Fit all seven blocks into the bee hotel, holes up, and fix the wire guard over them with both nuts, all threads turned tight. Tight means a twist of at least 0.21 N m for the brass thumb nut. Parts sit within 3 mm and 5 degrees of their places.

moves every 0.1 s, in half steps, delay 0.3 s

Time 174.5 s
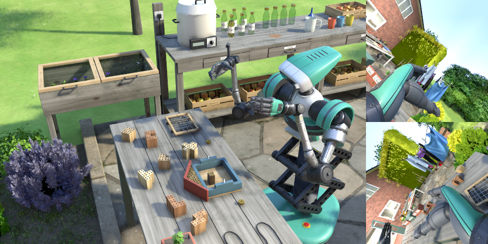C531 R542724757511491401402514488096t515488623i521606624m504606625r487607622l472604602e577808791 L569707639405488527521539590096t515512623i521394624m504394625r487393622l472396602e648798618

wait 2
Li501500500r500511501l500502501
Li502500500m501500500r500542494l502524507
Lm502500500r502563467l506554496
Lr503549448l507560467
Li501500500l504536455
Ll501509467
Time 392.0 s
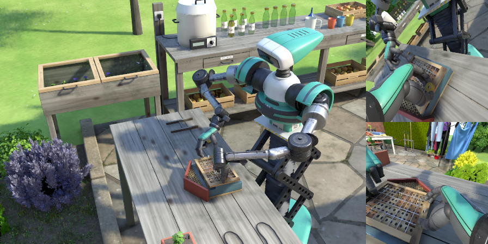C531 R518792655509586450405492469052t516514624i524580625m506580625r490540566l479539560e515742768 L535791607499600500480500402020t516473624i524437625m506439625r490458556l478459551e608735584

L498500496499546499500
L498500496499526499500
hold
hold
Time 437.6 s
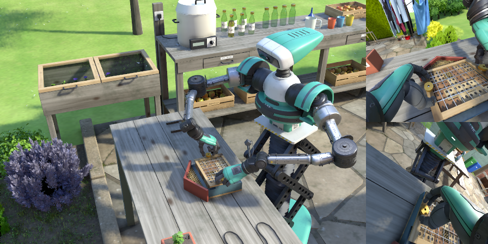C531 R518790655500600500596500527033t515523624i524571625m506571625r490541566l478539560e507731724 L536791607478587545595508531052t516487624i524420626m507420625r490460566l479461559e652738577

Ri500496500
Rt500505500i500496500m500495500
Rt500504500i500496500m500495500 Lt492502500
R499500499500502500500t500504500i500496500m501500500
R499500499500516500500t500499500i500495500
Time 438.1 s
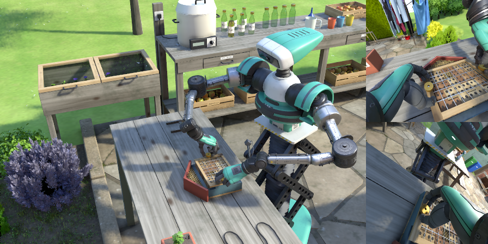C531 R518791655500600500596500527025t515527624i524567625m506567625r490541566l478539560e507731724 L536791607478587545595508531052t516487624i524420626m507420625r490460566l479461559e652738577

R499502499500536500500t500502499i500499500m500498499e495496530
R499502499500568500500t500506498i499498499m499494498l501500499
R499502499500594500500t501510498i499498499m499494498r500500497l501500497
R499502499499608499500i499496499e498496599
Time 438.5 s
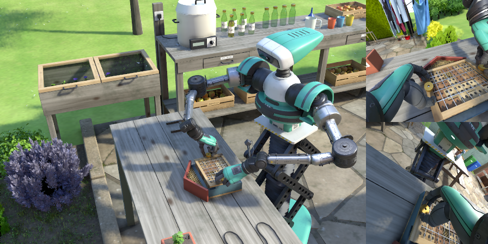C531 R518791655500600500598500519023t515527625i524564626m507567626r490541566l478539560e507731727 L536791607478587545595508531052t516487625i524420626m507420625r490460566l479461559e652738577

R499500499499610499500t501510498m500494499r500500497l501500497 Lt493502499
R497500497500612500500t501511497i499495498m500494498r500500497l501501497 Lt493502499
R497502497500610500500
R496502499499602501500r500500497l500500498e512474562
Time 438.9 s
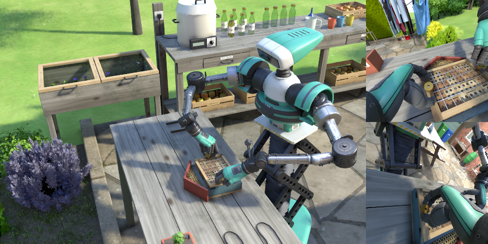C531 R518791655500600500589500454020t515529624i524564625m506565625r490540563l479539557e506730745 L536791607478587545595508531052t515487625i524420626m507420625r490460566l479461559e652738577

R496502499499592501500i499494499l500500498
R497502497500584500500r500501497l500500498
R497502497499584499500
R494502498499584501500r500501498l500501499
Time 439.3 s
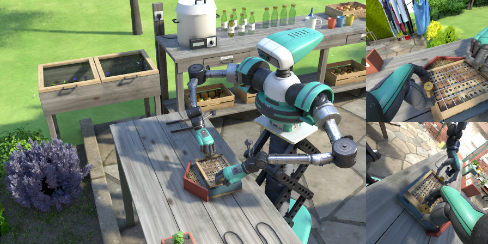C531 R518791655499600501534501406019t515530624i524564625m506565625r490540559l479539554e508725759 L536791607478587545595508531051t516486624i524420626m507420625r490460566l479461559e652738577

R494502498499590501500 Lt493502500
R494502498499600501500
R493500496499608501500i498494498r500501499l500501499
R493500496499612501500
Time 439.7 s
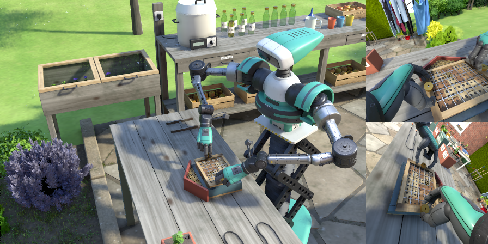C531 R518791655500600500476500403019t516530624i525564625m506564625r490541557l479540552e509726760 L536791607478587545595508531051t516486624i524420626m507420625r490460566l479461559e652738577

R494500498500612500500e489528400
R494500498500612500500
R496498499501598501500
R496500499501570501500i499496499m501497499r499501500e506514430
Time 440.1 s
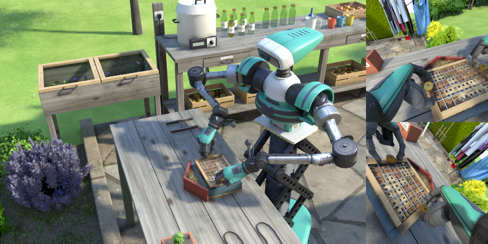C531 R518791655500600499416500446020t516529624i524563625m506563625r490542556l478541551e507733745 L536791607478587545595508531051t516486624i524420626m507420625r490460566l479461559e652738577

R496500499501540501500
R494498500501518501500
Re499492492
R496500499
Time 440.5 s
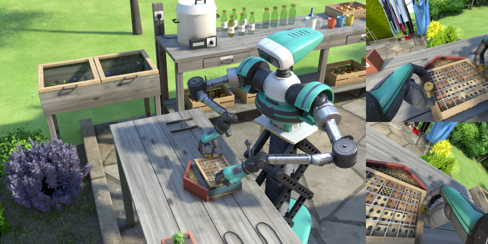C531 R518791655500600499400500503020t515528624i524563625m506563625r490543556l478541551e507736730 L536791607478587545595508531051t516486624i524420626m507420625r490460566l479461559e652738577

hold
hold
Rt501507499i500498500m500498500 Lt492502501
R497498500501496499500t499500500i500499500m500499500
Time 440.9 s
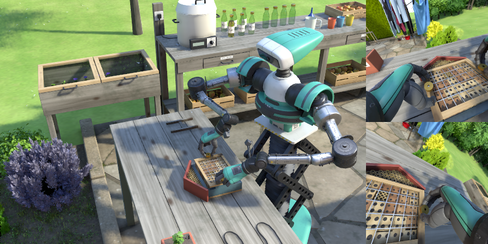C531 R518791655499600499400499508020t514528624i524563625m507563625r490543556l478541551e507736729 L536791607478587545595508531051t516486624i524420626m507420625r490460566l479461559e652738577

R497498500501482499500t500499500i500501500m500501500 Lt492502500
R497498497501464499500t500499500i500502500m500502500
R497500497501434499500t500499500i500503500m500503500
R499500499501406499500t500498500i500503500m500503500e497472588
R499500501501392499500t500496500i500505500m500505500r500498503l500500502
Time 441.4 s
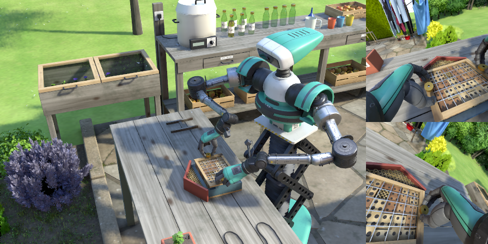C531 R518791655499600500400499496024t514525625i524564625m507564625r490543556l478541551e507734732 L536791607478587545595508531052t516487625i524420626m507420625r490460566l479461559e652738577

R499502501501388499500t500497499r501497504l500499503 Lt492502499
R499502499500388500500t500499499r500498507l501498506e514474590
R500502497499392499500t500501500
R500500497500402497500r500500504l500500503e508468539
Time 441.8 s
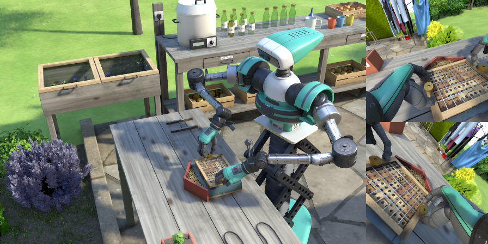C531 R518791655500600501427501431033t515521625i524570625m507569625r490541559l478541553e507729751 L536791607478587545595508531052t515487625i524420626m507420625r490460566l479461559e652738577

R499500499500412497500l500500502 Lt493503500
R499498499500418497500r500500502
R499498499500420497500
R497498497499420499500l501500501
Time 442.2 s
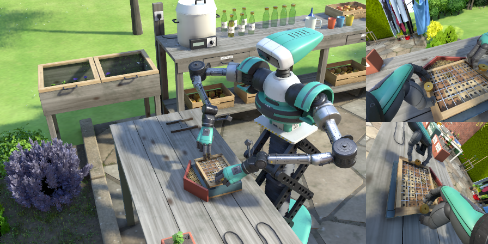C531 R518791655499600501489501401033t515522625i524570625m507570626r490540564l478540558e509724760 L536791607478587545595508531052t516487624i524420626m507420625r490460566l479461559e652738577

R498500496499416499500
R500500497500404497500
R501500499500394497500
R501498499500390497500
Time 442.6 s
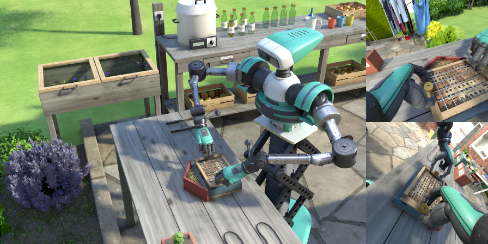C531 R518791655499600501545501411033t515522625i524570625m507570626r490540566l479539559e508725756 L536791607478587545595508531052t516487624i524420626m507420625r490460566l479461559e652738577

R500500497500388500500e494510404
R499500499500388500500
R499500499500398500500 Lt493502500
R499500499503422500500e508496430
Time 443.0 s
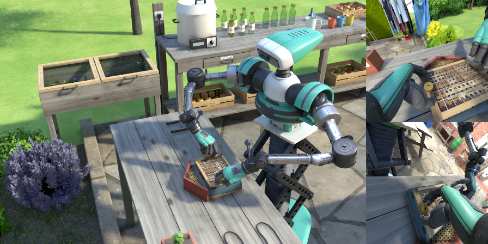C531 R518791655500600500594500467033t515522625i524570625m507570626r490540566l479539559e506729740 L536791607478587545595508531052t516487624i524420626m507420625r490460566l479461559e652738577

R497500500501450501500
R497500500501476501500
hold
R499502499501500501500
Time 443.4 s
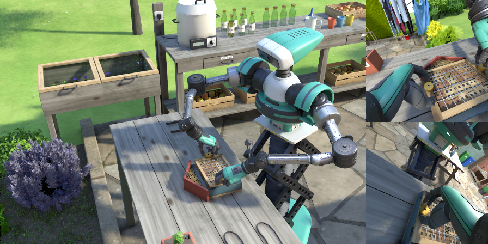C531 R518790655501600499597499524033t515522625i524570625m507570626r490540566l479539559e507729725 L536791607478587545595508531052t516487624i524420626m507420625r490460566l479461559e652738577

hold
Rt500505500i500496500m500496500
R500502500t500506500i500495500m500494500
R500504500t500506500i500495500
Rt500506500i500494500m500494500
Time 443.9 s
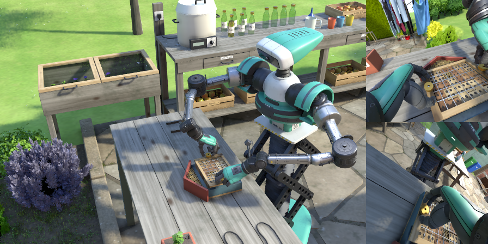C531 R518791655500600500596500527032t515523625i524570625m507570626r490540566l479539559e507729724 L536791607478587545595508531052t516487625i524420626m507420625r490460566l479461559e652738577

Rt500500499i500495500m500499500
Rt500500499i500494500
R499502499500504500500t500507499i499498500m499497499
R499502499500520500500t501512498i499498499m499495498r500500498l500500499
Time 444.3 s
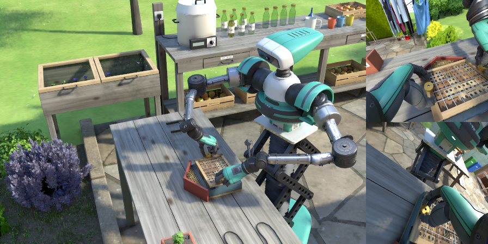C531 R518791655500600500596500526021t515527625i524563626m507564626r490540566l479539559e507729724 L536791607478587545595508531052t516487625i524420626m507420625r490460566l479461559e652738577

R499502499500542500500t501512497i499497498m500494498r500500497l500500497
R499502499500572500500t501511497r500500497e493498566
R499502499500596500500i499496499m500494498r500500497l501500498
R499500499500610500500t501512498r500500497l501501498
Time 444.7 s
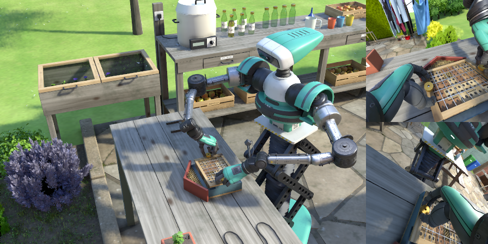C531 R518791655500600500599500517020t515528625i524562626m506564626r490540565l479539558e507730728 L536791607478587545595508531052t516487625i524420626m507420625r490460566l479461559e652738577

R499502499499612501500t501513497i499495498m499493497l501501498e505488600
R497502497499612501500i499494498r500500497l500500498
R497502497497608500500l500500498
R496502499497598500500r500501497l500500498e512474559 Lt492503499
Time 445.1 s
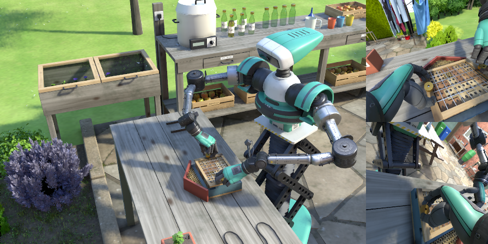C531 R518791655500600501587501451020t515529625i524562626m507564626r490540561l479540555e506729746 L536791607478587545595508531052t516487625i524420626m507420625r490460566l479461559e652738577

R496504499500588500500l500501498
R496504499500582500500
R496502499500582500500m500492498r500501499l500501499e505506515
R496502499500584500500
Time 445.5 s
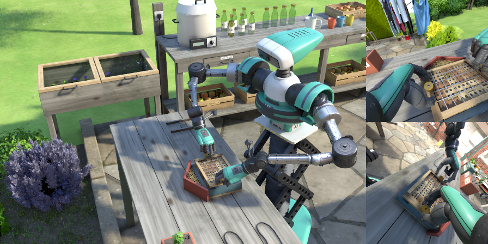C531 R518791655500600500532500405019t515529625i524563625m506565625r490541558l479540552e508724759 L536791607478587545595508531051t516486624i524420626m507420625r490460566l479461559e652738577

R494502498500592500500
R493502499499600501500r499501499
R493502499499608501500
R493502499499612501500e486520410
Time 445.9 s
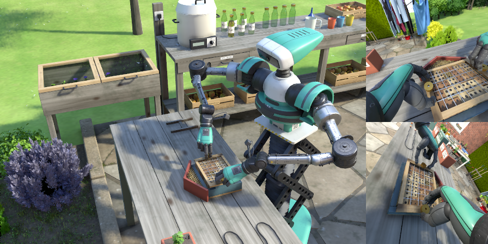C531 R519791655501600500474501403019t515529625i524563625m507565626r490542557l478542551e509726759 L536791607478587545595508532052t516487624i524420626m507420625r490460566l479461559e652738577

R496502499501612501500 Lt492503500
R494500500501612501500
R496500502501594501500
R497500500501568501500e504512435
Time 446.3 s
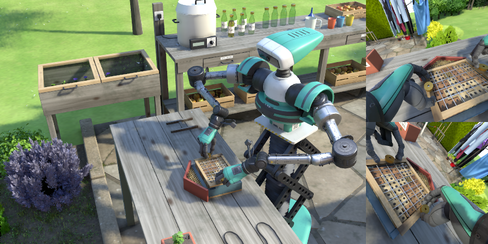C531 R518791655500600499415500448019t516529625i524562625m507564626r490542556l478542551e506731743 L536791607478587545595508532051t516486624i524420626m507420625r490460566l479461559e652738577

R499500501501538501500
hold
R497500503501504499500
Lt492502500
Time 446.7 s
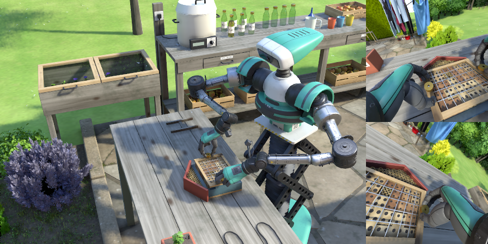C531 R518791655500600499400500505019t515528625i524562625m507563626r489542556l478542551e507734729 L536791607478587545595508532052t516487624i524420626m507420625r490460566l479461559e652738577

Rt499513496m500494497r500501500
R497500500t500506499i499498500m500497499
R497500500500498500500t499500500i500501500m499500500r500499500
R497498500500488500500t500499500m500501500r500499500e498488509
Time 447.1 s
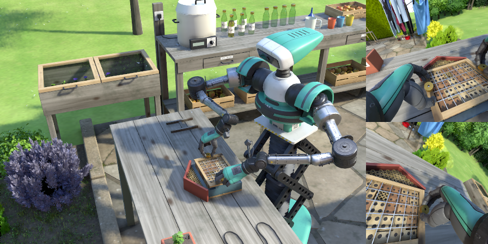C531 R518791655500600500400500509020t515528625i524562625m507563626r490543556l478542551e507735729 L536791607478587545595508532052t516487624i524420626m507420625r490460566l479461559e652738577

R499498501501472499500t500499500i500502500m500502500
R499498499501446499500t500499500i500502500m500503500
R499502499501416499500t499498500i500504500m500504500e494474580
R499502499500396500500t499495499i500506500m500506500r500499502l500499503
R499500499500388500500t499496499r500499506
